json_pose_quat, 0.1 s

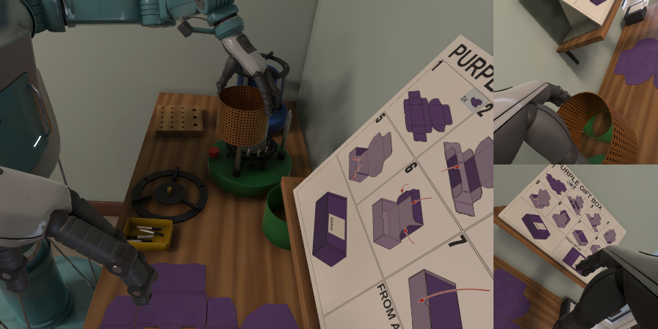R 524 -408 445, 29 0 -96, 96 0 29, 96, tips 15 -12 123, 21 106 124, 4 106 125. L 607 121 336, 0 0 -100, -90 43 0, 96, tips 16 15 121, 21 -112 120, 4 -110 124. Base. Camera 654 -555 710, -3 78 -63, 99 12 10
{"right": {"position": [0.524, -0.408, 0.445], "rotation": [0.104, 0.699, 0.700, 0.106], "gripper": 0.096, "thumb": [0.015, -0.012, 0.123], "index": [0.021, 0.106, 0.124], "middle": [0.004, 0.106, 0.125]}, "left": {"position": [0.607, 0.121, 0.336], "rotation": [0.000, 0.534, -0.845, 0.002], "gripper": 0.096, "thumb": [0.016, 0.015, 0.121], "index": [0.021, -0.112, 0.120], "middle": [0.004, -0.110, 0.124]}, "base": [0.000, 0.000, 0.000]}

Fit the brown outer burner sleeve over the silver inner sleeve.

{"right": {"position": [0.523, -0.408, 0.445]}, "left": {"position": [0.614, 0.170, 0.355], "rotation": [0.003, 0.552, -0.834, -0.001], "thumb": [0.013, -0.002, 0.124], "index": [0.020, -0.097, 0.124], "middle": [0.004, -0.097, 0.126]}}
